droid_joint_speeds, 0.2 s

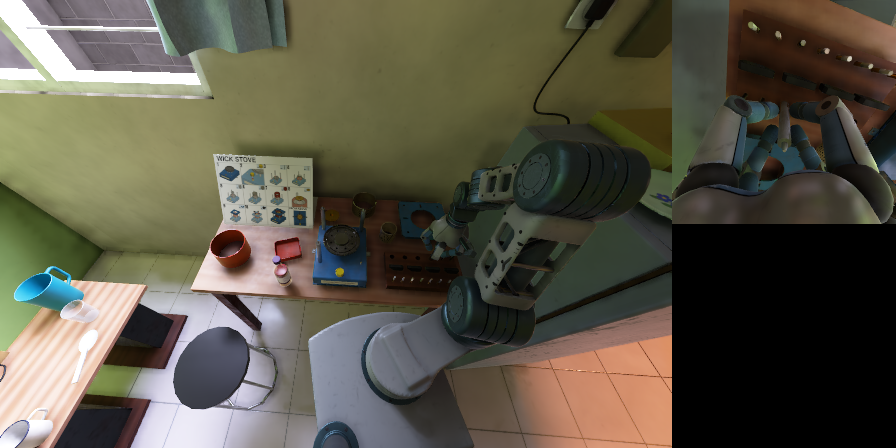R joints 77 -54 12 134 0 34 -69, 354 -272 91, 0 0 -100, 69 72 0, 27, tips 0 -23 157, 23 0 158, 0 23 157, -23 0 157. Torso joints 485. Base. Head -11 52. Camera 13 149 773, 60 -12 -79, -19 -98 0

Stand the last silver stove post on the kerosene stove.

[-0.02, 0.00, 0.11, 0.02, 0.00, -0.13, 0.01, 0.88, 0.000, 0.025, 0.000, -0.025, 0.000, 0.000, 0.000, -0.017, 0.005, 0.016, 0.000, 0.005, 0.000, 0.000, 0.000, 0.00, 0.00, 0.00]
